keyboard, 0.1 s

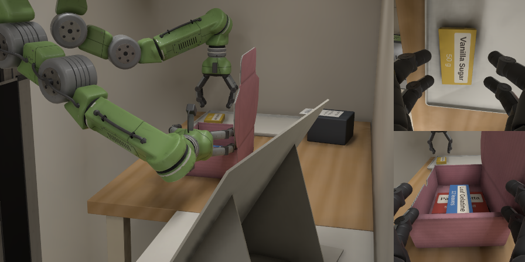R 18 365 1341, 27 10 96, 96 0 -27, 112, tips 18 -65 147, 18 64 147, -18 64 147, -18 -64 147. L 63 398 1887, 0 100 0, 99 0 -17, 68, tips 19 42 147, 18 -42 147, -18 -42 147, -18 42 147. Base. Camera 464, 0 25 97, 100 0 0

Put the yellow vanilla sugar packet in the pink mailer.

L> f12 s1
